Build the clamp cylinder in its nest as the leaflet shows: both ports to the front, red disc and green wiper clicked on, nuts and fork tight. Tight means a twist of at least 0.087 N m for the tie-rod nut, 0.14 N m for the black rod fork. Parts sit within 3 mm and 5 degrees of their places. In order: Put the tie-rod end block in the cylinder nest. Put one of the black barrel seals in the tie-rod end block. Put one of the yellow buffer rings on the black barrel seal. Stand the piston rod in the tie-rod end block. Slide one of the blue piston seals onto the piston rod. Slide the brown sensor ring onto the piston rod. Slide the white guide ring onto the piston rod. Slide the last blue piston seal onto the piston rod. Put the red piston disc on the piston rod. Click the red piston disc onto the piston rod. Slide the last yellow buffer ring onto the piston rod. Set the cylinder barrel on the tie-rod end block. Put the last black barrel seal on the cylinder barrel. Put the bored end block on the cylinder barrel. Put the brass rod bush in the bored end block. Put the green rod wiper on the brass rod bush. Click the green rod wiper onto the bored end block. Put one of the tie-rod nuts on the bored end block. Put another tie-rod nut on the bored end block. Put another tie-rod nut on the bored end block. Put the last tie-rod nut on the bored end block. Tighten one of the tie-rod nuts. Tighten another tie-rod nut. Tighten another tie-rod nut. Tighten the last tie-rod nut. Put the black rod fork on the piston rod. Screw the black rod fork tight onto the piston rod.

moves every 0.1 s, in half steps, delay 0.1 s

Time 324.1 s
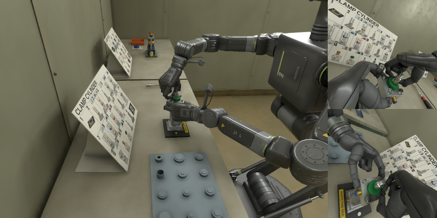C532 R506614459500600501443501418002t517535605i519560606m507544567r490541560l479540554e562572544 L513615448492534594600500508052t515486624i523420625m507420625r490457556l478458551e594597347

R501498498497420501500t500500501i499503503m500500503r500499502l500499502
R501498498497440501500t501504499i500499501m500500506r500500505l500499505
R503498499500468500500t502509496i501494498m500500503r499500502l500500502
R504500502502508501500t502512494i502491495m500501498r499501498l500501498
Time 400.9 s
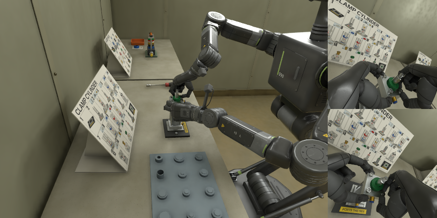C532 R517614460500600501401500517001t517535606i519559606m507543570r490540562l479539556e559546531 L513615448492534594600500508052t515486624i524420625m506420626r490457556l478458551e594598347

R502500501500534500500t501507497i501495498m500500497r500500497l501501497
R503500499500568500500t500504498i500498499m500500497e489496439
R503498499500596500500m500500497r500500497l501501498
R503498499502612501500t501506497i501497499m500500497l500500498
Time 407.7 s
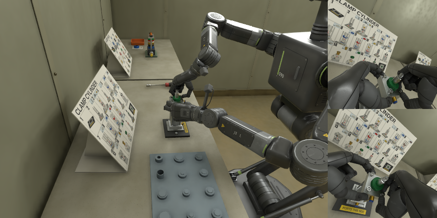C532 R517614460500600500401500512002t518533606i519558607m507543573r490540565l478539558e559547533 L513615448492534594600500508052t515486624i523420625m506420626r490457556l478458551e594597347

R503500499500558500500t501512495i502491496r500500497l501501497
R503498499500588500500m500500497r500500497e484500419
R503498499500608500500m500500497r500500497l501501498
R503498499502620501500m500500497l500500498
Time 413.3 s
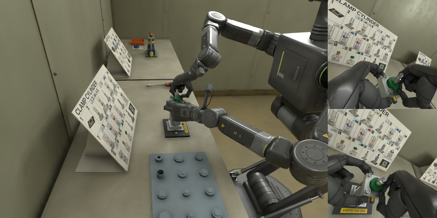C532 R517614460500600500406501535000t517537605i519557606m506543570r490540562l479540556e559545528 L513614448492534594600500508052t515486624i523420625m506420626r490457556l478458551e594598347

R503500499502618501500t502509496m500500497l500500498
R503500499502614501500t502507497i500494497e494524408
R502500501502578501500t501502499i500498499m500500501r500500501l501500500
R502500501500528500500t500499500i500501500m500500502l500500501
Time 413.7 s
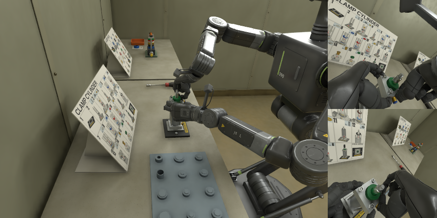C532 R517614460500600500457500590000t516538605i520557607m506543567r490540560l479540554e557549510 L513615448492534594600500508052t515486624i523420625m506420626r490457556l478458551e594598348

R500500504500464500500t500498500
R500500504500414500500t500498501i500502500l500500501
R500498504500388500500i500501500e507478590
R500498504500382500500e513482597
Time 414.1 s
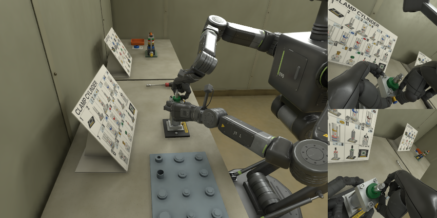C532 R517614460500600500431500572001t516535605i520558606m506543569r490540561l478540555e557548513 L513615448492534594600500508052t515486624i523420625m506420626r490457556l478458551e594597348

R500498504500398500500
R500498504500418500500t501500501i498499502m500500505r500500505l500499504e515498576
R501498503498452499500t501502499i498500500
R502500501498484499500t502507497i500496498m500501501r500501502l500500501
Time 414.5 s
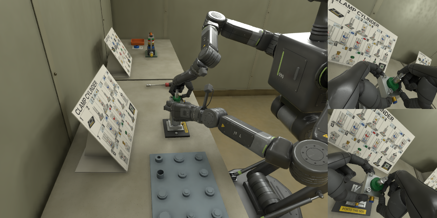C532 R517614460500600501401500514001t517534606i519558607m506543572r490540564l478539558e559545530 L513615448492534594600500508052t515486624i523420625m506420626r490457556l478458551e594598347

R502500501498524499500t502512494i502492495m500500497r500500497l501501497
R502500501500558500500i502491496r500500497l501501497e489498445
R501498498500588500500t501510495m500500497r500500497l501501498
R503498499502608501500t501510495m500500497r500500497l500500498
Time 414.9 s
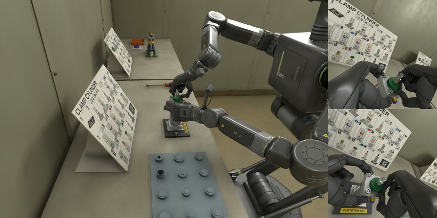C532 R517614460501600500406501535000t517537605i520556606m506543570r490540562l479540556e559545528 L513615448492534594600500508052t515486624i523420625m506420626r490457556l478458551e594598347

R503498499502620501500m500500497l500500498e488520397
R503498499502614501500t502507496i501494497
R502498501502578501500t501502499i500498499m500500501r500500501l500500501
R501500503500528500500t501499500i500500499m500500502
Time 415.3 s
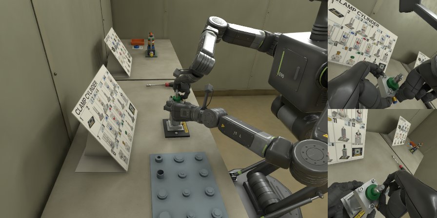C532 R517614460500600500457500590000t517538605i520557607m507543567r490540560l479540554e557548510 L513615448492534594600500508052t515486624i523420625m506420626r490457556l478458551e594598348

R500500504500464500500t500498500i499501499
R500498504500414500500t500498500i500501499e505476565
R500498504500386500500i500501500
R500498504500384500500e514478595
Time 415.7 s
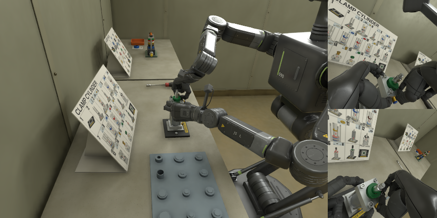C532 R517614460500600500430500572001t517535605i519558606m506543569r490540561l478540555e557548513 L513615448492534594600500508052t515486624i523420625m506420626r490457556l478458551e594598348

R500498504500398500500
R501498503498420499500t501499501i499500502m500500505r500500505l500499504
R501498503498450499500t501501500i499500501
R502498501498484499500t501506498i499496499m500501502r500500502l501500502
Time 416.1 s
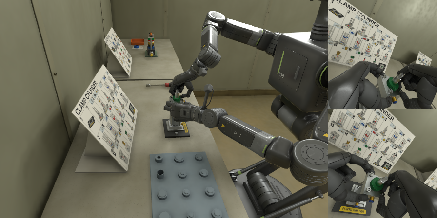C532 R517614460501600501401500515002t517534606i519559607m507543571r491540564l478539557e559545530 L513615448492534594600500508052t515486624i523420625m506420626r490457556l478458551e594597348

R503500499500524500500t501511495i501492496m500500497r500500497l501501497e495498476
R503500499500558500500t501511495i501491495r500500497l501501497
R503498499500588500500m500500497r500500497e485502418
R503498499500608500500i502492496m500500497r500500497l500500498
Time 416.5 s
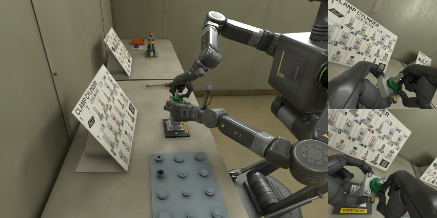C532 R517614460501600500407501536000t517537604i519557606m507543570r491540563l479540556e559545528 L513615448492534594600500508052t515486624i523420625m506419626r490457556l478458551e594598347

R503498499502618501500t502509496m500500497l500500498
R503498499502616501500t501507497i501494497e493526405
R502498501502578501500t501502499i500498499m500500501r500500501l500500501
R501500503502526501500t500499500i499500500m500500502
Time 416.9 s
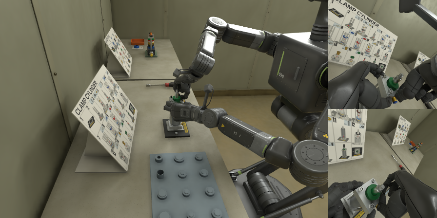C532 R517614460500600500457500590000t517538605i519557607m507543567r491540560l479540554e556549510 L513615448492534594600500508052t515486624i523420625m506420626r490457556l478458551e594598348

R500500504500462500500t500498500i499501500
R500498504498414499500i499501500r500500501
R500498504498388499500i500501500e508476588
R500500504500386500500
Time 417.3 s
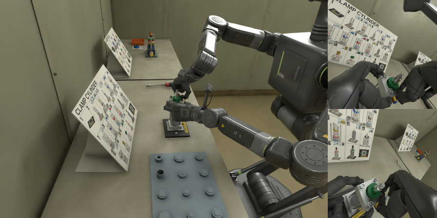C532 R517614460501600500431500572001t517535605i518558607m507543569r491540562l479540556e557548513 L513615448492534594600500508052t515486624i523420625m506420626r490457556l478458551e594598348

R501498503500396500500i500501500
R501498503500418500500t501499501i500499501m500500505r499500504l500499504e516494574
R501498503497450501500t501501501
R501500503497484501500t501506498i501495498m500501502r499501501l500500501
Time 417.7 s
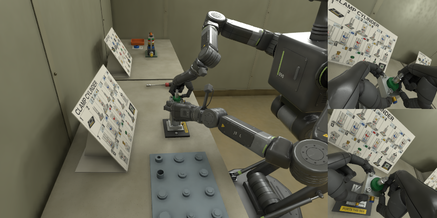C532 R517614460500600501401500515001t517535605i519559607m507543571r490540564l479539558e559545530 L513615448492534594600500508052t515486624i523420625m506420626r490457556l478458551e594598347

R502500501500524500500t501511495i501492495m500500497r500500497l501500497
R502500501500556500500t501511494i501492495l501501497
R503498499500588500500t501510495i501492496m500500497r500500497l501501498e486506420
R503498499500608500500m500500497r500500497l501501498
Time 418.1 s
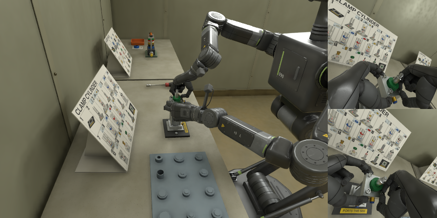C532 R517614460500600500406500535000t517537604i519557606m507543570r490540562l479540556e559545528 L513615448492534594600500508052t515486624i523420625m506419626r490457556l478458551e594598347

R503498499500620500500m500500497l500500498e488518397
R503498499502614501500t501507497i501494497r500500498
R502498501502578501500t501502499i501498499m500500501r500500501l500500501
R501498503501526498500t501499500i500501500m500500502
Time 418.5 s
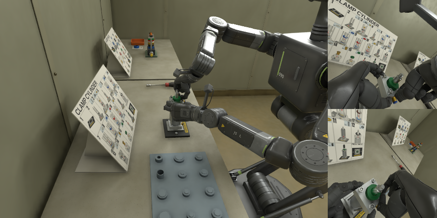C532 R517614460500600500457500590000t517538605i519557607m507543567r490540560l479540554e557549510 L513615448492534594600500508052t515486624i523420625m506420626r490457556l478458551e594598348

R500500504500462500500t501498500i500501500
R500500504500414500500t500498500i499501500e505474561
R500498504500388500500
R500498504498384499500i500501500
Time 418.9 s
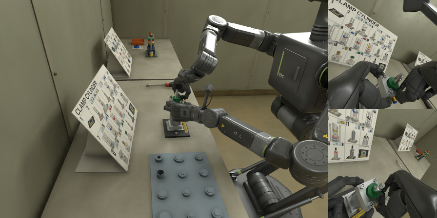C532 R517614460500600500431500572001t517535605i518558606m507543569r490540561l479540555e557548513 L513615448492534594600500508052t515486624i523420625m506420626r490457556l478458551e594598348

R501500503498398499500
R501498503500418500500i500501500e515496572
R501498503500452500500
hold
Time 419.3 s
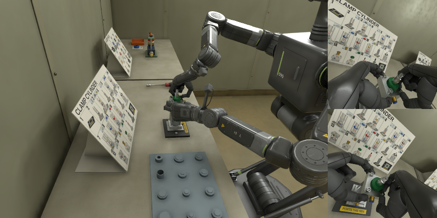C532 R517614460500600501401500514002t517535605i519559606m507543569r490540561l479540555e559545530 L513615448492534594600500508052t515486624i523420625m506420626r490457556l478458551e594598347

hold
hold
R502498501500500500500t501499502i500497502m499500505r500500505l500499504
R502498501500502500500t501502500i500499500r500500504
R502500501500526500500t501506498i501496498m500501501r500501501l500499501
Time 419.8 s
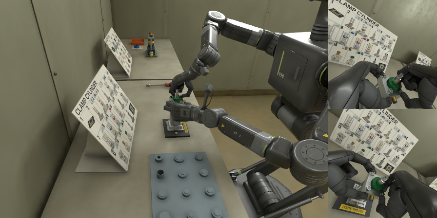C532 R517614460500600501401500511002t517534605i518559607m507543570r490540562l479540556e560545533 L513615448492534594600500508052t515486624i523420625m506420626r490457556l478458551e594597347

R502500501500556500500t501511495i501493496m500500497r500500497l501500497
R503500499500588500500i501492496r500500497l501501497e482506420
R503498499500608500500t501510495m500500497r500500497l501501497
R503498497502618501500t502510496i502492496m500500497r500500497l500501498e488520397
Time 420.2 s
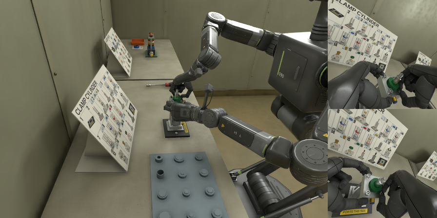C532 R517614461501600500410501544000t517537605i519557606m506543570r490540563l479539556e558546524 L513615448492534594600500508052t515486624i523420625m506419626r490457556l478458551e594598347

R503498499502614501500t502508497i501494497m500500498r500500498
R503498499502576501500t501502499i501498499m500500501r500500501l500500501
R501500503500526500500t500499500i499500500m500500502
R500500504500462500500t500498500i500501499 Li498520496m501518495
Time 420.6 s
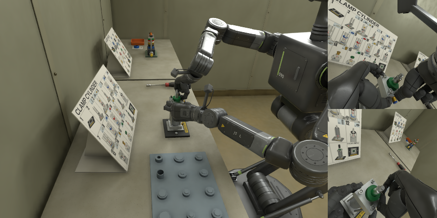C532 R517614460500600500461500592000t517538605i519557607m506543568r490540560l479540554e556550508 L513615448492534594600500508052t515486624i523420625m506420626r490457556l478458551e594598348

R499500506500414500500t500498500i499501500e505476565
R500498504500388500500i500501500
R500498504500386500500e515478598
R501498503500396500500
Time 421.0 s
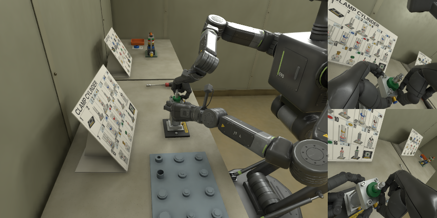C532 R517614460500600500424500565001t517535605i518559606m506543570r490540562l479540556e557547518 L513615448492534594600500508052t515486624i523420625m508420626r490457556l478458551e594597348

R501498503498416499500t501499501i500499501m500500505r500500504l500499504
R499498502498450499500t501502500m500500504
R501500503498484499500t501506498i500495498m500500501r500500501l500500501
R503500499500524500500t501511495i501492496m500500497r500500497l501500497e496494479
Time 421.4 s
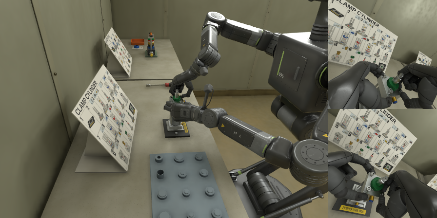C532 R517614460500600500401500512001t517534606i519558607m506543573r490540565l479539559e560546533 L513615448492534594600500508052t515486624i523420625m508420626r490457556l478458551e594598347

R503500499500558500500t501511495l501500497
R503500499500588500500i502491496m500500497r500500497l501501498
R503500499500610500500t502510495m500500497r500500497l500500498e483514402
R503500499502620501500t502510495m500500497l500500498
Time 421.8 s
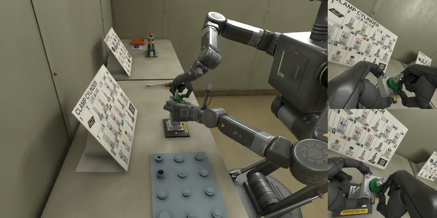C532 R517614460500600500410500543000t517537605i519557607m506543570r490540562l479540556e558546525 L513615448492534594600500508052t515486624i523420625m508420626r490457556l478458551e594597348

R503500499502616501500t502508497i501494497l500500499
R503500499500576500500t501502499i500498499m500500501r500500501
R502500501501526498500t500499500i499501500m500500502l500500501e499506476
R500500504501462498500t500498500i499501500
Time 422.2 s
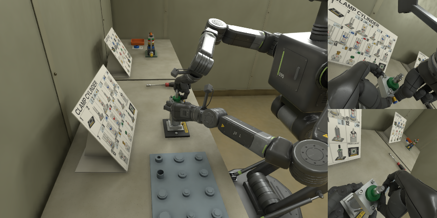C532 R517614460500600500461500592000t516537605i520557607m506543567r491540560l479540554e556551508 L513615448492534594600500508052t515486624i523420625m508420626r490457556l478458551e594598348

R500500504500414500500t500498500i499502500e505474561
R500498504500388500500i500502500
R500498504500386500500
R501498503498398499500t500499500e516488590
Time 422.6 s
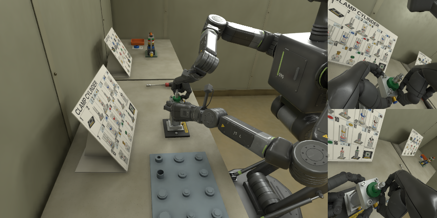C532 R517614460500600501423500564001t516535605i519558606m506543569r491540561l479540555e557547518 L513615448492534594600500508052t515486624i523420625m508420626r490457556l478458551e594598347

R501498503498418499500t501499501i499499501m500501505r499500505l500499504
R501498503500450500500t501502500i499500501
R501500503500484500500t501507498i500495498m500500502r500501502l500500502 Lt504463490m499517495
R502500501498524499500t502511495i502492496m500500497r500500497l501501498
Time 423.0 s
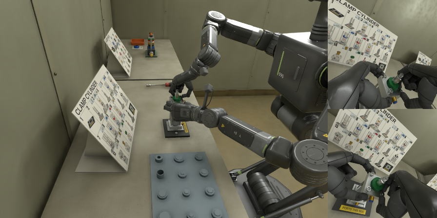C532 R517614460500600501401500512002t517534606i518559607m507544573r490540565l478539558e560545532 L513615448492534594600500508052t515486624i523420625m508420626r490457556l478458551e594598347

R503500499498558499500t502511495i502491496r500500497
R503498499500588500500m500500497r500500497l501501497e483504419
R503498497502608501500m500500497r500500497
R503500497502618501500t502510495i501491495m500500497l500500498
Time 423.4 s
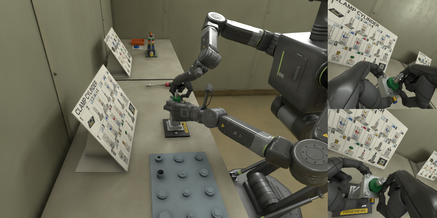C532 R517614461501600500410501544000t517536605i520557607m507544570r490540562l479540556e558546524 L513615448492534594600500508052t515486624i523420625m507420625r490457556l478458551e594598347

R503500497502614501500t501508496i500494496m500500498e493526405
R503500499500576500500t501502499i500498499m500500501r500500501l500500501
R502498501500528500500t500499500i500501500m500500502
R500498504500464500500t501498500i501501500
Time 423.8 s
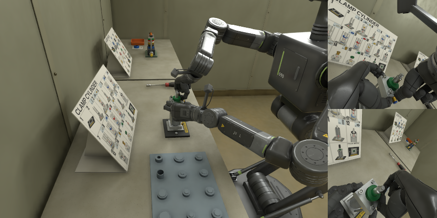C532 R517614460500600500460500592000t516537605i519557607m507544567r490540560l479540555e556550508 L513615448492534594600500508052t516486624i523420625m507420625r490457556l478458551e594597348

R500500504500414500500t500497500i500502500
R500500504500388500500e508476588
R500498504500384500500t500499501
R501498503500398500500i500501501
